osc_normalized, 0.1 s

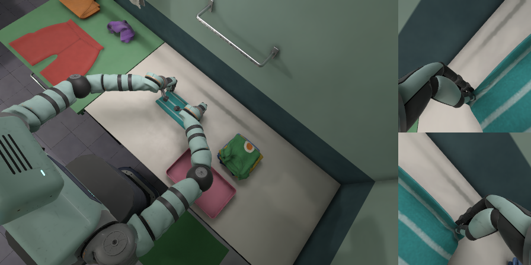R 655 -67 37, 3 0 -100, 100 -1 3, 0, tips 12 30 104, 18 39 104, 4 39 105. L 657 126 37, 3 0 -100, -100 1 -3, 0, tips 13 -29 104, 18 -40 105, 4 -38 105. Base. Camera 266 -272 1037, 29 13 -95, 65 -75 10

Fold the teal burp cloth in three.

[-0.032, 0.001, 0.068, 0.002, -0.028, 0.014, 1.00, 0.000, 0.000, 0.000, 0.000, 0.000, 0.000, 0.000, 0.000, 0.000, -0.031, -0.001, 0.068, 0.000, -0.027, -0.014, 1.00, 0.000, 0.000, 0.000, 0.000, 0.000, 0.000, 0.000, 0.000, 0.000, 0.000, 0.000, 0.000]
